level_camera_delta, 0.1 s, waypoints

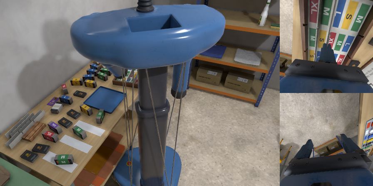R 273 898 1390, 5 95 32, -73 -18 66, 94. L -85 963 1498, 0 100 0, -96 0 27, 2. Base. Camera 1040, -2 63 77, 100 3 0

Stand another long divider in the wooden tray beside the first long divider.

R500500500 L499507499500500500498 B500500500
